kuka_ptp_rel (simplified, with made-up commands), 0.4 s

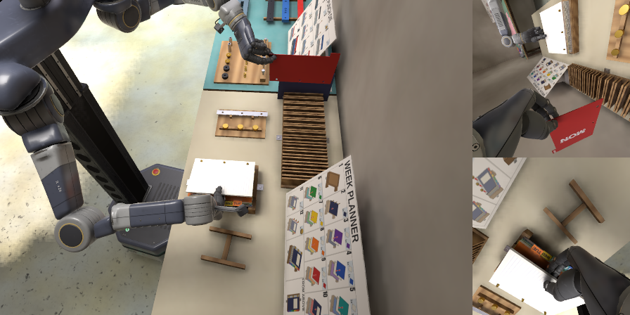R joints 48 51 -70 76 75 -91 100, 489 -146 107, -16 89 -42, 8 -41 -91, 4, tips 14 35 124, 23 55 125, 5 54 126, -10 43 56, -22 42 51. L joints 72 77 -75 110 78 -50 -82, 556 242 336, 88 17 -44, -4 96 28, 0, tips 15 -42 124, 24 -53 125, 3 -52 125, -10 -43 56, -22 -42 51. Torso joints 628. Base. Camera 694 -528 956, -19 52 -84, 96 28 -5

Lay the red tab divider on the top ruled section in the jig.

R: PTP_REL {A1 0.55, A2 2.03, A3 -1.86, A4 0.95, A5 -4.79, A6 -0.71, A7 1.27}
R: GRIP(29.8)
R: SET_thumb({thumb_x -0.2, thumb_y -10.0, thumb_z 0.1})
R: SET_index({index_x 0.0, index_y 11.9, index_z 0.6})
R: SET_middle({middle_x 0.1, middle_y 17.7, middle_z -0.6})
R: SET_ring({ring_x 0.3, ring_y -0.9, ring_z 3.9})
R: SET_little({little_x 0.0, little_y -0.6, little_z 3.6})
L: PTP_REL {A1 -10.24, A2 8.21, A3 -1.94, A4 6.47, A5 -10.76, A6 -6.68, A7 11.86}
SET_torso({t1 1.6})
